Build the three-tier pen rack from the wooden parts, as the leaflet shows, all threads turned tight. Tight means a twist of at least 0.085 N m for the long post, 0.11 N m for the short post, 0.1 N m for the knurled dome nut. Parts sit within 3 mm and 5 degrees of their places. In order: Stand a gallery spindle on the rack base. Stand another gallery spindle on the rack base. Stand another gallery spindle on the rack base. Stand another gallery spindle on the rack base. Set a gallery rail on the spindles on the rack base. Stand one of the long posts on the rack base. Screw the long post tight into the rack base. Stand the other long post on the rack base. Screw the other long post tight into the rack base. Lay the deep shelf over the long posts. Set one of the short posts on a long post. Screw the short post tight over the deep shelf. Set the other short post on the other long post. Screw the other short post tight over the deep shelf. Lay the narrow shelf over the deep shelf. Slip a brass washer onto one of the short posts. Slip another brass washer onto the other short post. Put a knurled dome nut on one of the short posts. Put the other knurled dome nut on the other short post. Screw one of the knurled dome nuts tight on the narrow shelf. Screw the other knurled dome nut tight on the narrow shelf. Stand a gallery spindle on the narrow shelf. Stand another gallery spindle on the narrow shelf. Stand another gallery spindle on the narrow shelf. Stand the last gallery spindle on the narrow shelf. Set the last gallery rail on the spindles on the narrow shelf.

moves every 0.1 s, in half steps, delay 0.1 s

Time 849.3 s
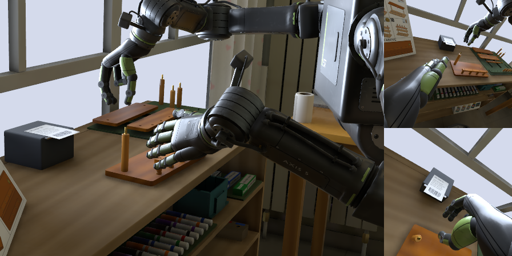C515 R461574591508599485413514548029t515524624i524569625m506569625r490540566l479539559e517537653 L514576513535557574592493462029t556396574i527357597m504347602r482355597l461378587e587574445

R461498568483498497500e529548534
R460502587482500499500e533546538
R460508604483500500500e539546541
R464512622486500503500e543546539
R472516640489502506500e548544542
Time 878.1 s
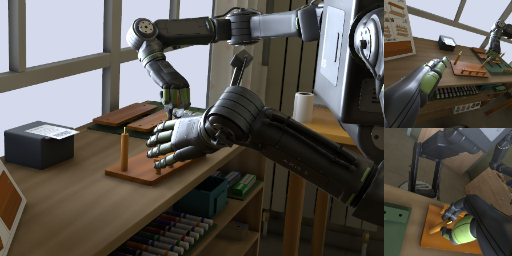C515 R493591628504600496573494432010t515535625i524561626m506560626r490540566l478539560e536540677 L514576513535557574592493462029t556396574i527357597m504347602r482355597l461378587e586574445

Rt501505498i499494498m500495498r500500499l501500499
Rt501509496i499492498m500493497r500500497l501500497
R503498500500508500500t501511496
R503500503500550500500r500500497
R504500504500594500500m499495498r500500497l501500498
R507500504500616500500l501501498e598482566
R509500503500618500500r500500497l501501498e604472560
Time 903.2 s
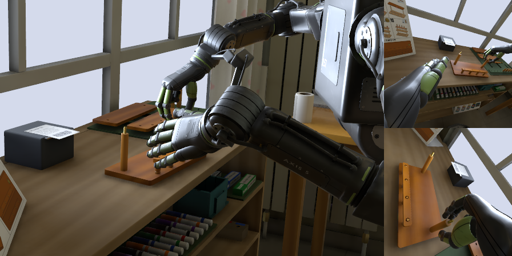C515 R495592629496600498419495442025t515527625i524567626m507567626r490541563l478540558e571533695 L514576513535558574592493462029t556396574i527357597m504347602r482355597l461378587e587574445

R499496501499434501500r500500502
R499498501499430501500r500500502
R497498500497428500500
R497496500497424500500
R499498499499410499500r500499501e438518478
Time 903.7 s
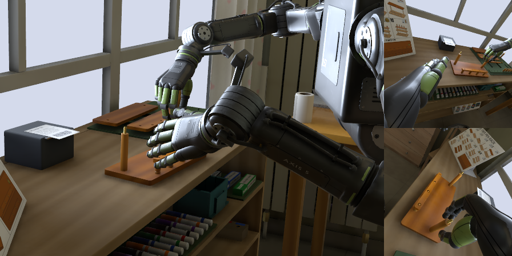C515 R494592629498600495464494407025t515527625i524567626m507567626r490541565l479540559e564535693 L514576513535558574592493462029t556396574i527357597m504347602r482355597l461378587e587574445

R499498499500398500500
R497496497500394500500
R499498499499404499500t500506500i500494500m500494500
R500498500499440499500
R503498500t500506500i500493500m500494500
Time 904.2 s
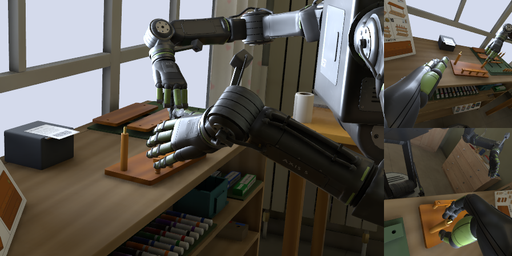C515 R493592629503600494543493410017t515531625i524563626m507562626r490540566l479540559e545540683 L513576513535557574592493462029t556396574i527357597m504347602r482355597l461378587e587574445

Rt500506500i500495500m500494500
Rt500505499i500499499m500494499
Rt500506499i500500499m500499499
Rt500503499i500495499m500497499
Rt500507498i499492499m499495498r500501498l500500499
Rt501511496i499491498m499492497r500500497l500500497
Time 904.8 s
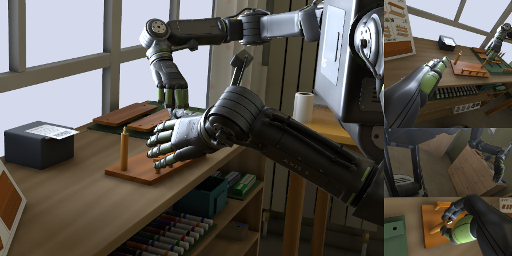C515 R494592629503600494544493411009t515536625i524560626m507560626r490540566l479540559e545540683 L514576513535557574592493462029t556396574i527357597m504347602r482355597l461378587e587574445

Rt501512496i498492497l501500497
Rr500500497
Rt501508498i499494498m500496498r500500497l501501498
Ri499494498l500500498
Rr500500497l500500498
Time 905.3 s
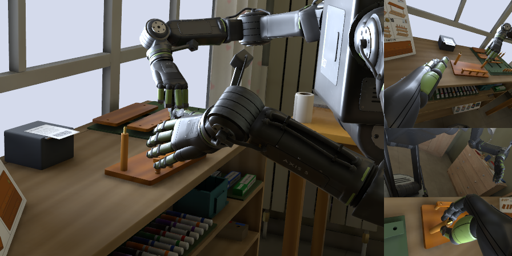C515 R494592629503600494544494411007t515536624i524559626m506558625r490540560l479540554e545540683 L514576513535557574592493462029t556396574i527357597m504347602r482355597l461378587e587574445

Rt501509497i498493498m500495498l500500498
R501498501501510501500t501511496i498492497m500494497r500501497l500501498
R503500503501546501500l500501498
R506500503501584501500r500501498l500501498e574478545
R509500503501604501500m500495498
R507500501499604501500
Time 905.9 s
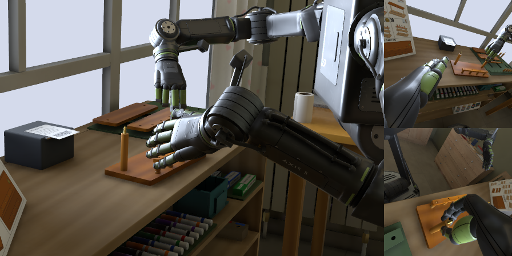C515 R494592629500600495504495400007t514537624i524559625m506558625r490541557l478541552e558537691 L514576513535557574592493462029t556396574i527357597m504347602r482355597l461378587e587574445

R507500501499592501500m500494498r499501499l500501499
R506500500500580500500
R506502500500574500500
R506502500500570500500t503511497r500502499
R506502497501568501500
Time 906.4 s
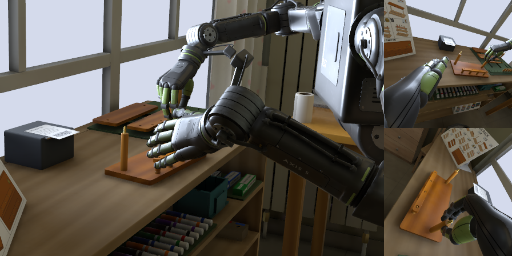C515 R495592629496600496432494427007t514537624i524559625m506558625r490542556l478542551e571532695 L514576513535557574592493462029t556396574i527357597m504347602r482355597l461378587e586574445

R506502497501568501500
R506502497500572500500
R504502496500576500500
R501502496501582501500
R501500496501594501500
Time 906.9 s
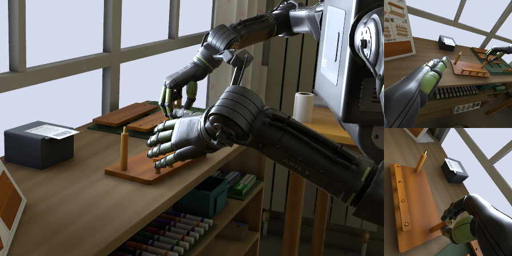C515 R495592628494600500401494491007t514537624i524559625m506558626r490543556l478542550e566536694 L514576513535558574592493462029t556396574i527357597m504347602r482355597l461378587e586574445

R500500494501604501500
R500500494501608501500e388560435
R500500494501592501500t502507498i499495499m500496499
R501498496503550500500t500501500i500499500m500499500
R501500499501498499500t500498500i500502500m500502500
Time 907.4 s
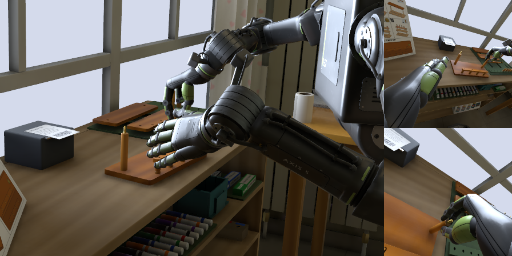C515 R495592628494600504424493565008t514536624i524559626m506559626r490543556l478542550e545548681 L514576513535558574592493462029t556396574i527357597m504347602r482355597l461378587e586574445

R500500500500440497500t501496500i500504500m500504500
R500500503500402497500t501492500i500508500m500508500r500499501l500499501
R501500504500390500500t501491500i500507500m500508499r500499502l501497503
R501498504497394500500t501494500i499504500m500504500r500498506l500498504
R501496504497410500500t500498500m500501500r500499504l501498506e568448528
